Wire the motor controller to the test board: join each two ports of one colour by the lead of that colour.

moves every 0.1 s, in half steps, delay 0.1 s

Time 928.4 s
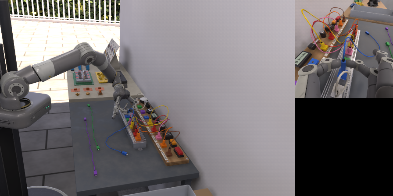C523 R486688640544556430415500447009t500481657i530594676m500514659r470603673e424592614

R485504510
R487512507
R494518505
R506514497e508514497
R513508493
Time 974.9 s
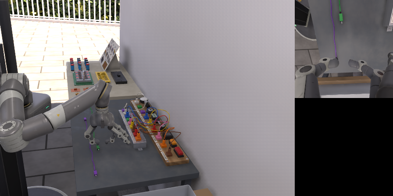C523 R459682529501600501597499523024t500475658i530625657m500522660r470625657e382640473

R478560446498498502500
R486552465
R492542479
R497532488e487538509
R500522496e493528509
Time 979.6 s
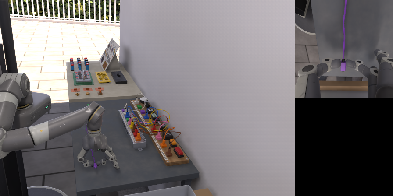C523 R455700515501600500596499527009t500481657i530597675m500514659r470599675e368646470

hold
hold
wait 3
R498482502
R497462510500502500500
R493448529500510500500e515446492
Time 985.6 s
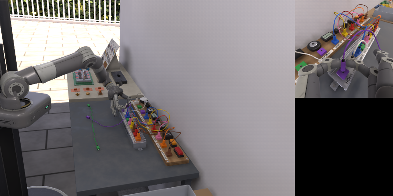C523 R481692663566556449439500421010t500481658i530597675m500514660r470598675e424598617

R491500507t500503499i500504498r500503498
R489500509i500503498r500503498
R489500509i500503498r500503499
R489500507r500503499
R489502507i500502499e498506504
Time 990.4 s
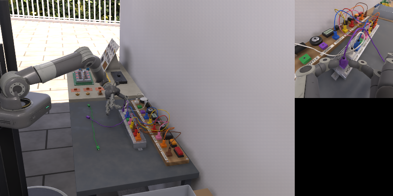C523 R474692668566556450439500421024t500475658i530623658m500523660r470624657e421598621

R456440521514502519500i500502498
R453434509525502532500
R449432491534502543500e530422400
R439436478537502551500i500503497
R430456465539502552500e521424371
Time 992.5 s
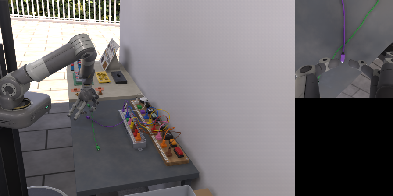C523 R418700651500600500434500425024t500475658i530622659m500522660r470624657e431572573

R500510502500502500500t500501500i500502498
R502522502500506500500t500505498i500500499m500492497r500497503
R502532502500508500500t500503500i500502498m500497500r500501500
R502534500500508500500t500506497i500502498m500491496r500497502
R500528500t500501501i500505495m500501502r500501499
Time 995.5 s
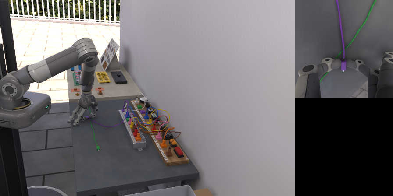C523 R417711651500600500430500429010t500481657i530620661m500515659r470620661e433578577

Ri500490507r500491506
R502504500t500505498i500490507r500493505
Ri500492506m500493497r500492506
R504504502i500492506r500492505
R504498502
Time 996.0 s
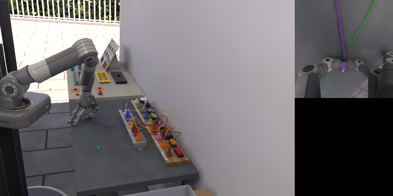C523 R417711650499600499430499429009t500482657i530617663m500514659r470615665e433578577

R504490502
R504486502i500492506r500492505
R502482502i500492505r500492505
R500472500r500492505
R498462500i500498501r500492504e490480483
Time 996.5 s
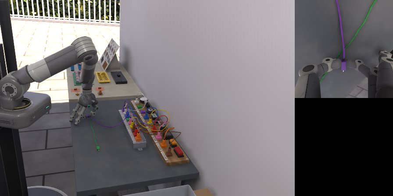C523 R417707651500600500430500429009t500482657i530607671m500515660r470605671e432576576

R498464500i500496502r500494503
R500476498
R500488500i500496502r500495502
R500496500i500496502
hold
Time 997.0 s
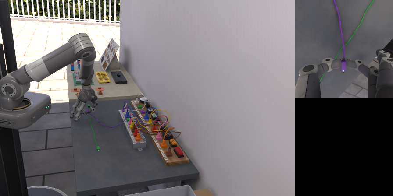C523 R417700650500600500430500429009t500482657i530602673m500515660r470597675e430571573

Ri500496502
R500498500
R502482500
R506460497
R511436493i500498501
R519416488e474458458
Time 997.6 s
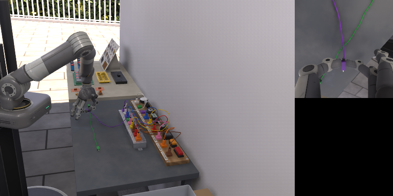C523 R418696650500600500430500429009t500482657i530598675m500515660r470595676e428568571

R531398485496498498500e467454455
R540388482493496495500e458448462
R544388479489496489500e449444477
R548388479484498485500e445444493
R554390478482498484500e444448504
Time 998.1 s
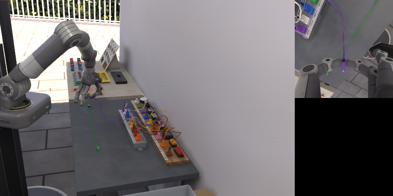C523 R427668646505600496431501427009t500482657i530596676m500515660r470595676e417554560

R560392476480496480500e445454510
R562396476480496480500e451462513
R568398475480498480500e457470514
R574402477482498480500e465478516
R578406478482498480500e476484519
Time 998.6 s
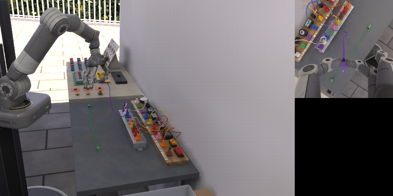C523 R444638639523595480433500425009t500482657i530596676m500515660r470595676e403542561

R586412477480496480500e490492521
R594420478480496478500e502500522
R603430482482498478500e514510523
R607442485484498478500e525520526
R616458490484496478500e539530528
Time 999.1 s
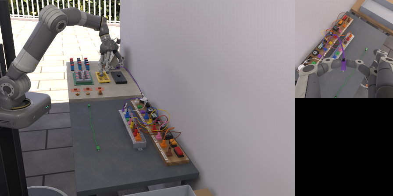C523 R469614632540585466436500423009t500482657i530596676m500515660r470595676e402541566

R620476496482496478500e550542533
R623504508481496476500e559554542
R617530520483496476500e561564550
R598560534483498476500e558572560
R575586547484498478500e551578567
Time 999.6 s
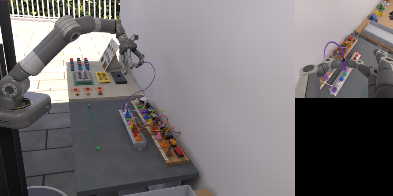C523 R501610633556570455438499422009t500482657i530596676m500515660r470595676e416554577

R548602558488496481500e541580568
R528610561492496485500e531578565
R514614561495492490500e525572554
R506616560500486496500e522562538
R500616558502482498500e521560526
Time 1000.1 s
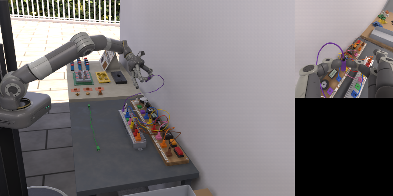C523 R514637647565556450439499420009t500482657i530596676m500515660r470595676e427576596

R496616559500478498500e518560522
R494618559500476500500e516560522
R494616557502476500500e514560521
R493610551502478500500e512562519
R494604543502480500500
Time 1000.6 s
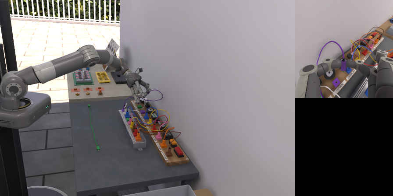C523 R514668663574556462455500411009t500482657i530596676m500515660r470595676e431593603

R497588528502486500500
R500568516
R499550508
R498536504
R500518500500498500500
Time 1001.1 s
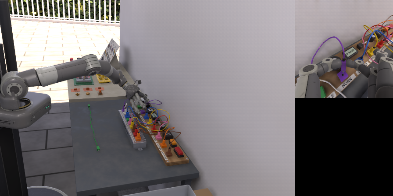C523 R514690671577556470463500407009t500482657i530596676m500515660r470595676e432606608

hold
hold
hold
hold
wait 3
R498510500m500494497
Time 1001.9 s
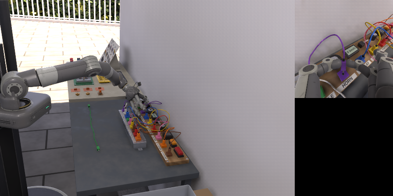C523 R514692671577556470464500407009t500482657i530596676m500515660r470595676e432607608

R496518502t500503499
R494520503500498498500m500495498
R496516502i500501499r500502499
R496514500i500502499m500496498r500503499
R496510500i500503498r500505498
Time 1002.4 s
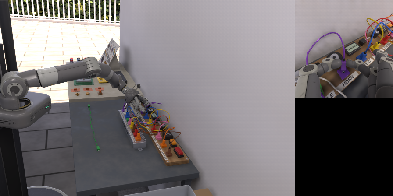C523 R513696671578556471465500406009t500482658i530596676m500515660r470595676e432609609

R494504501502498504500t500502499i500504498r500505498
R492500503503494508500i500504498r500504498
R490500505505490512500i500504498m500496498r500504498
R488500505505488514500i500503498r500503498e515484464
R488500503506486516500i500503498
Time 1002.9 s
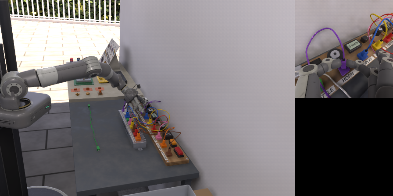C523 R511697672575562476469500405010t500482657i530602673m500515660r470602673e433608607

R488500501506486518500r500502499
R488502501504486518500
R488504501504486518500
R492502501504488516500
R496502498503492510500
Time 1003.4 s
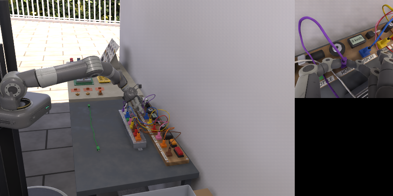C523 R508698673566574488482500402010t500482657i530604672m500515660r470604672e437604597

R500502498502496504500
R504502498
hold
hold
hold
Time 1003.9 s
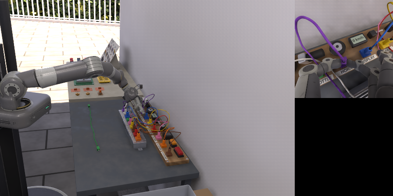C523 R508698673564576490484500401010t500482657i530604672m500515660r470604672e438603594

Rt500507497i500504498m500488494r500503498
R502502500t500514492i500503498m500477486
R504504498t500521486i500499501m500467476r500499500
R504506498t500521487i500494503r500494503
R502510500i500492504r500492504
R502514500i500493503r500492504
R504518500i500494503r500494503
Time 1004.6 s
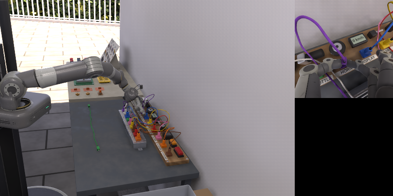C523 R508699673564576490484500401007t500484656i530601673m500515659r470602673e438604594

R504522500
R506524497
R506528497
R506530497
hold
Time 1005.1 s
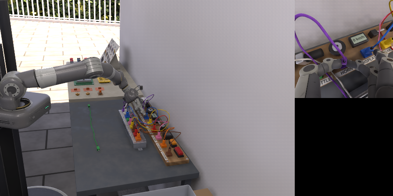C523 R508700673564576490484501401008t500484656i530596676m500515659r470596676e438605595

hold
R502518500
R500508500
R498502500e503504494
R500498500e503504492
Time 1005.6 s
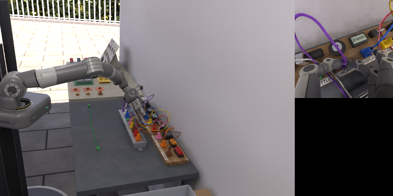C523 R508700673564576490484500401007t500484656i530595676m500515659r470596676e438605595

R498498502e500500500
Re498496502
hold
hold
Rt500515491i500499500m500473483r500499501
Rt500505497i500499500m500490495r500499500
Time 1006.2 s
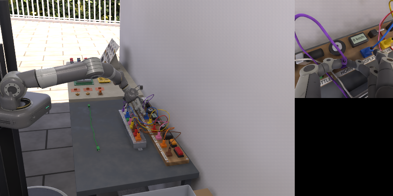C523 R508700673564576490484500401007t500484657i530595676m500515659r470596676e438605594

Rt500499500i500501500m500500501r500500499
Rt500498500i500501500m500502500r500501500
Rt500497500m500502500
R500500500t500496499m500503499
Rt500493500i500514492m500506499r500513493
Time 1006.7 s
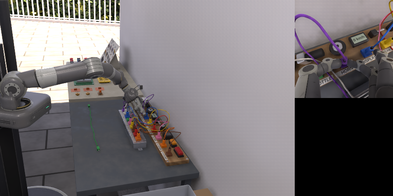C523 R508700673564576490484500401013t500482657i530596676m500518660r470597676e438605594

R502500498t500494501i500517491m500506500r500517490
Ri500517490m500504500r500516490
Ri500516489m500501501r500515490
Ri500512491r500511491
Ri500509492m500499500r500511491
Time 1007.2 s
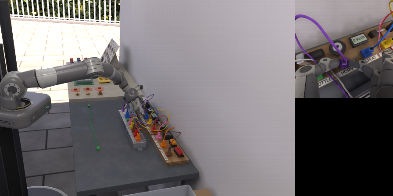C523 R509700673564576490484500401025t500475657i530618663m500523660r470615665e438605594

R496498498r500511490
R492484501i500504496r500510492
R489468507i500505496r500511491
R487452527r500509492
R486442546i500505496r500508492
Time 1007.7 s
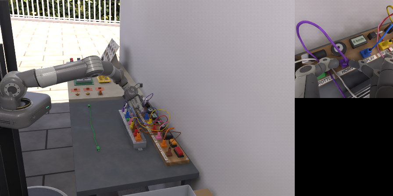C523 R508695674564576491485500401024t500475658i530622659m500523660r470625656e438603594

R484424542500500502500i500501498r500500499e484472524
R480408518501498506500r500497503e489456495
R473404473501492514500i500501499e500436444
R467412435502482522500i500505496r500501499e506422395
R463432413501466526500i500505496r500500499e495408372
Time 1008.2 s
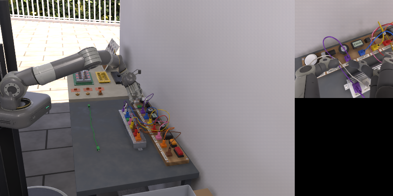C523 R501672677559581494490500401024t500475658i530621660m500523660r470625657e435591593

R459452408499452528500e479406371
R457470408497448528500r500501499e481438371
R457482408495448527500r500505496e493482372
R458490404491444527500r500505496e497510374
R458496400489442527500r500503498e498526384
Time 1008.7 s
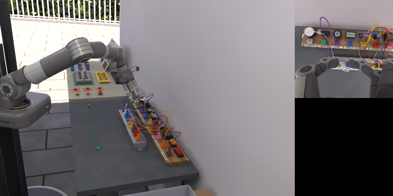C523 R489662653536592513535500406024t500475658i530624658m500523660r470624658e432573557

R456502398486442525500e496532398
R455506396482442524500e493532414
R454510398480442522500e493530430
R454514400478442520500e490524443
R452520398477440514500e486522443
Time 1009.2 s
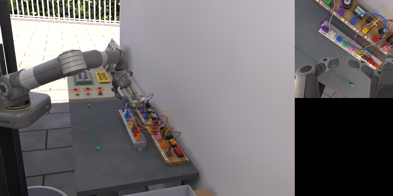C523 R476663625509599510580499439024t500475658i530624658m500523660r470625657e430580530

R451524396481438510500e482526438
R451528394487438507500e468524423
R451534392494436505500e457532408
R451542394496436502500e454552402
R452548400498438500500e453570408
